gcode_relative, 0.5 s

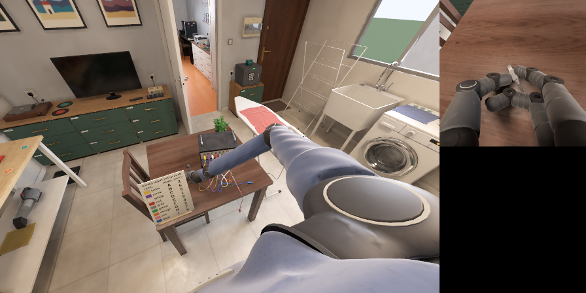R 858 -204 762, 71 13 -69, -1 -98 -20, 0, tips 0 -13 168, 15 11 176, -15 -25 119. Base. Camera 126 -51 1739, 61 -39 -69, -54 -84 0

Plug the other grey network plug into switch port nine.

G91 G1 X-0.5 Y0.0 Z17.1 A0.0 B0.0 C0.0 S0.2
M100 (thumb) 0.0 -7.1 3.9
